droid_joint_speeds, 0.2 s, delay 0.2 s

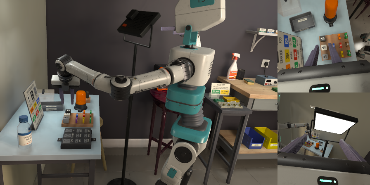R joints -2 63 73 114 -43 85 -19, 294 -347 504, 59 81 -7, 81 -58 8, 128. L joints 69 55 -55 66 -88 85 -50, 590 374 120, 23 -37 -90, -84 -54 1, 38. Torso joints 395. Base. Camera -163 1311 597, 34 -89 -32, -92 -39 10

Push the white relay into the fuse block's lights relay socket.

[0.00, 0.00, 0.00, 0.01, 0.00, 0.00, 0.01, 0.00, 0.00, 0.00, 0.00, 0.00, 0.00, 0.00, 0.00, 0.71, 0.000, 0.000, 0.000, 0.00]
